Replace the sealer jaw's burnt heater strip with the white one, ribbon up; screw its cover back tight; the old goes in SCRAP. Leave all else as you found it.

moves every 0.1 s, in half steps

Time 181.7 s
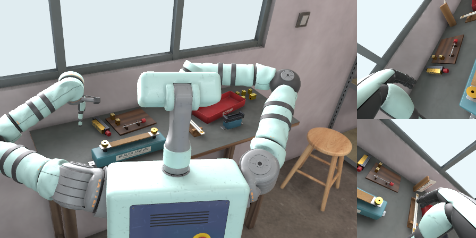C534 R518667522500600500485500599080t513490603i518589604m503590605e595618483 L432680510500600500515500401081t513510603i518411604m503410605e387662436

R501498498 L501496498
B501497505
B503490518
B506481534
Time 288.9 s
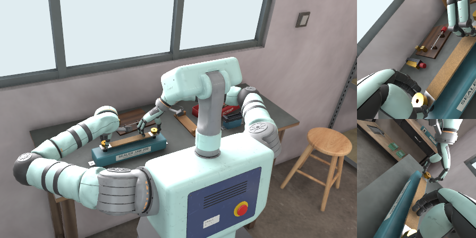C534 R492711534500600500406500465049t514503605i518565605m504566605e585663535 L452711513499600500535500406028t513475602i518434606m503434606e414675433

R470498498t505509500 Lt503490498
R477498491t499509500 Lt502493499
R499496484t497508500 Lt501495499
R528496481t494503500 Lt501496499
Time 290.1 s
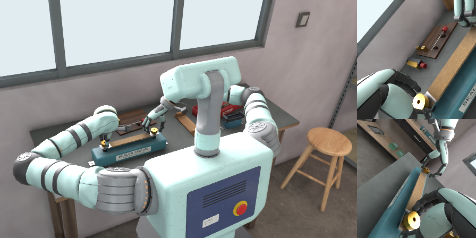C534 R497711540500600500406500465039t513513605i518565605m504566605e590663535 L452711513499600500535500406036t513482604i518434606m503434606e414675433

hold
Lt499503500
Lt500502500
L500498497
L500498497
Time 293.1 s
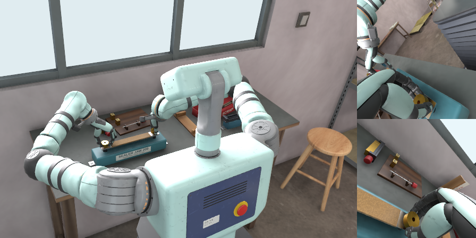C534 R497711540500600501481499598019t508523604i518556605m503555606e572650535 L452711513501600500402501482018t521476604i518446605m502446605e419677440

R500498497497518500500
R500498497498534499500
R497498498498542499500
R498498499498540499500
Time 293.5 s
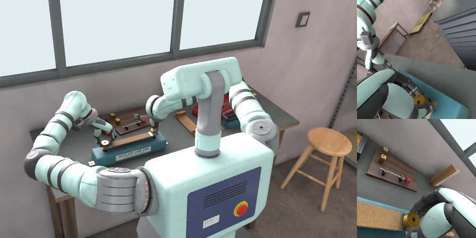C534 R497711540500600501505499600020t511522604i518556605m503555606e567648534 L452711513501600500402501482018t521476604i518446605m503446605e419677440

R500498497500526500500
Lt487487496i500510497m502505498
L499496502
Rt508516495m500493497
Rt506512497i499493498m500494498
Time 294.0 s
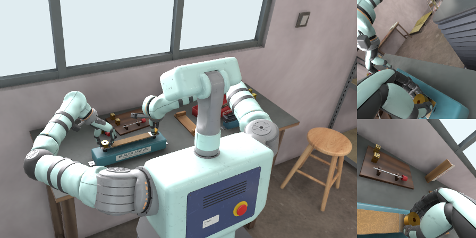C534 R497711540500600501512499599020t513523604i518556605m503556606e564646533 L452711513501600500402501482018t521476604i518446605m504445605e419677440

R503498500498500499500t502504499i500497499m500498499
R503498500497496500500t500499500i500501500m500501500
R503498500497494500500t500499500i500501500m500501500
R503498500500494500500t500498500i499502500m500502500
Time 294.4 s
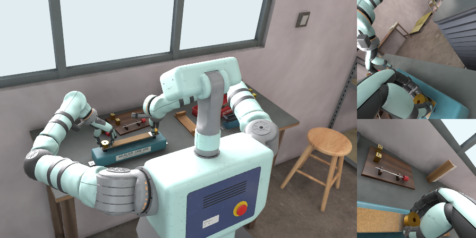C534 R497711540500600500509500600024t512521604i519558605m503557606e565647533 L452711513501600501402501482018t521475604i518446605m504445605e419677440

R501498498500494500500t500498500i500502500m500502500
R501498498500490500500t500495500i500506500m500507500
R503498500500468500500t500493500i500509500m500508499
R503498500500442500500i499506500
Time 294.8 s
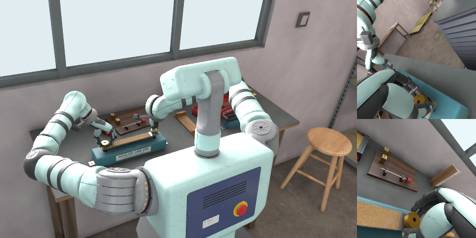C534 R497711539500600500501500600031t512518604i518562605m503562606e568649534 L452711513501600501402501482018t521475604i518446605m504445605e419677440

R503498500500424500500i499502500
R503498500499414502500i500499500m501500500
R503498500499410502500
R503498500500410500500
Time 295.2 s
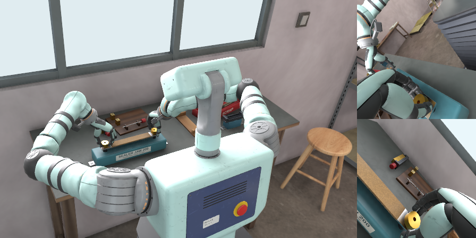C534 R497711539500600500438500578040t512513604i518565605m504566605e584655536 L452711513501600501402501482018t521476604i518446605m504445605e419677440

R501498498500410500500
R500498500499410502500
R500498500499410502500
R500496500499410502500
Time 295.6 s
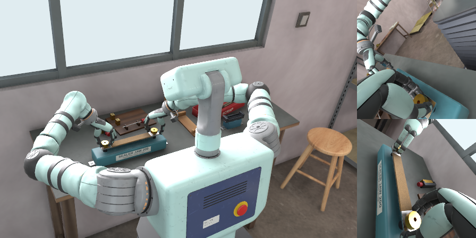C534 R497711539501600501402501521039t512513604i518565605m504565605e593657535 L452711513501600501402501482018t521476604i518446605m504445605e419677440

R502496501497412500500
R500496500499416502500
R498496499499446504500
R500498497499482502500
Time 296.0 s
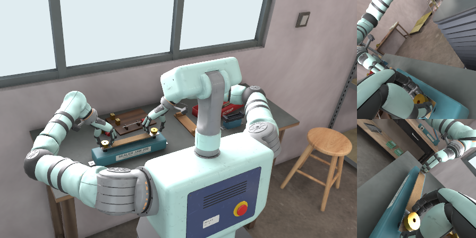C534 R497711539499600500406499466039t512513604i518565605m504565605e590662535 L452711513501600500402501482018t521476604i518446605m504445605e419677440

hold
hold
R500498500500504500500t500503500i500498500m500497500
R499498502500506500500t500505500i500495500m500495500
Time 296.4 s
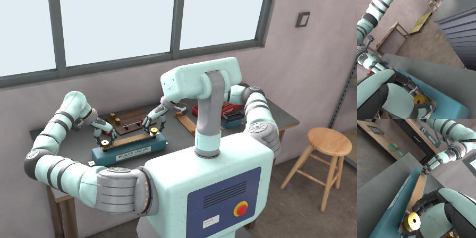C534 R497711539499600500406499466038t512513604i518565605m504565605e590662535 L452711513501600500402501482018t521476604i518446605m504445605e419677440

R500496500500506500500
R500496500500506500500t500504500i500495500m500495500
R502498501501508498500t500504500i500496500m500495500
R503498500501508498500t500504500i500496500m500495500
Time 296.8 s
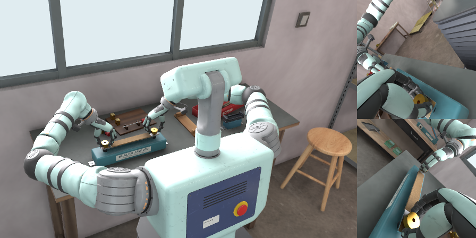C534 R497711540500600500404500471027t513519604i518559605m504558605e590661535 L452711513501600500402501482018t521476604i518446605m504445605e419677440

R501498498500512500500t500504500i500496500m500495500
R500498500500522500500t500504500i499500500m499500500
R501498498500546500500i500498499m500499499
R501498498500568500500t501509497i500494498m500496498
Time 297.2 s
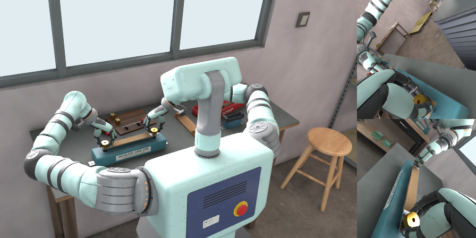C534 R497711540500600500400500491024t512521605i518558605m503557605e592658535 L452711513501600500402501482018t521476604i518446605m504445605e419677440

R500498500500578500500t502515496i500490498m500494498
R500498500500582500500i499490498m500494498
R500496500502582501500t505515496m500493498
R500496500502582501500t507514496
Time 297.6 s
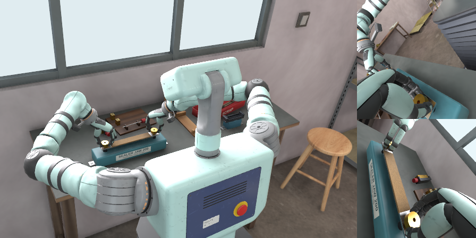C534 R497711540500600500413500549020t508523604i519556605m503556605e591654535 L452711513501600500402501482018t521476604i518446605m504445605e419677440

R500496500500582500500t509514496i498490497
R500498503500578500500
R502498501502550501500
R501496498
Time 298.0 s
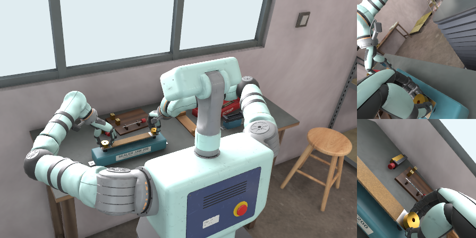C534 R497711540500600501448499585020t508523604i518556605m503555605e582652535 L452711513501600500402501482018t521476604i518446605m504445605e419677440

Rt511515496
hold
L501498498500500500500
hold
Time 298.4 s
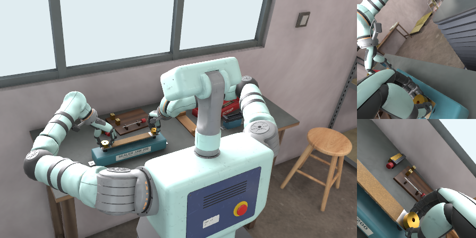C534 R497711540500600501448499586020t507523604i518556605m503555605e581652536 L452711512502600500402502482017t520476604i518447605m504445605e418677440

Rt513515496
hold
Rt512513497i499491498m500496499 Lt490489497i500507498m500505499
R501498498500500500500t505506499i500496499m500498499 L498496503500498503500t495496499i500503499m500502499
R500498497498496499500t499500500i500500499m500501500 L498496503500494503500t500501500i500499500m500499500
R500498497498494499500t500499500i500501500 L498498503500492503500i499499500
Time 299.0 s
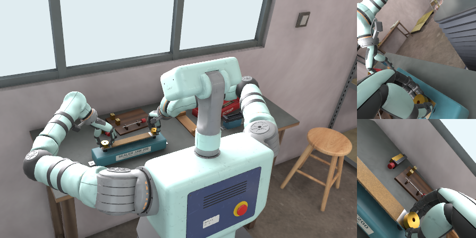C534 R497711540500600500446500584022t507522604i519557605m503556605e581652536 L452711513501600501402501479020t521477604i519445605m504444605e418677439

R500498500500494500500t500498500i499502500m500501500 L499498502500494503500t499502500i499499500m500499500
R501498498499494502500t501497500i499502500m500502500 L500496500499494502500t498502500i500499500m500498500
R501496498500494500500t501495500i500504500m500505500 L500496500500492500500t497505500i500496500m500495500
R501482498t503490500i500509500m500511500 L498480499t494512500i500488500m500490500
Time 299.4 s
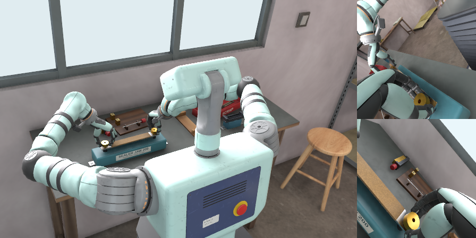C534 R497711540500600500443500582030t507518604i518561605m503560605e583653536 L452711513501600501403501475028t520481604i519442605m504440605e418677439

R502466497t504486500i500514500m500515500 L499460494t492519500i499483500m500486500
R511448491500498500500t504486501i500514500m500515500 L501442481499488502500t495516500i499484500m500486500
R525436486500496500500 L502434462499474502500t497509500
R541436478500478500500 L501438444500456500500
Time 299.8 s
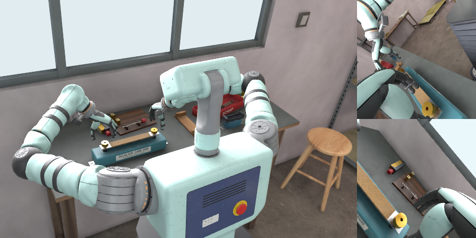C534 R500699538500600500439500580060t512503605i518575605m503576605e586646535 L451698508500600500408500461061t513497604i518424606m504425605e414671434

R557446469500458500500t501499500 L498448434500438500500
R566450466500448500500 L497456432500428500500
R569452466500444500500 L499458433501426498500
R565458468497446500500 L500460436500430497500
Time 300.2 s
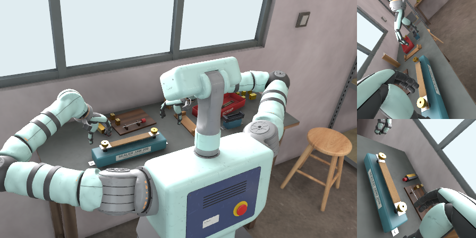C534 R515689531500600501414499550061t512502605i518576605m503577605e606641530 L451689493499600501441501419062t513498604i518424606m504424605e405662413

R559460473498450499500 L499462440498434499500m499499500
R545468478498460499500 L501468451498446499500
R532476483498472499500 L500476466498462499500
R519486491500484500500 L498486482498480499500
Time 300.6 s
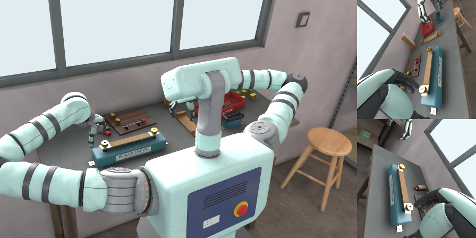C534 R523683526500600501403499526061t512502605i518576605m503577605e619638523 L450683484499600501474501404062t513498604i518424606m503424605e404650400

L499494492
L500498497
L501498498500500500500
hold
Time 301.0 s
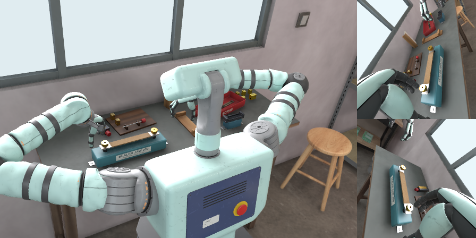C534 R524683527500600501403499525061t512502605i518576605m503577605e620638522 L450683483499600500475500403062t513498604i518424606m503424605e404650399

hold
hold
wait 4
L504496498
hold
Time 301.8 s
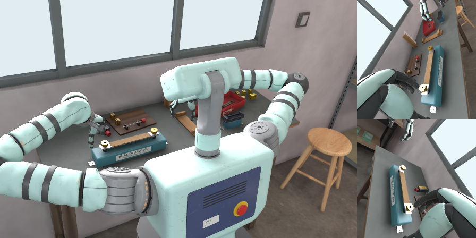C534 R524683526500600501403499525061t512502605i518576605m503577605e620638522 L450683483499600500475500403062t513498604i518424606m503424605e404650400

L501498498
hold
hold
hold
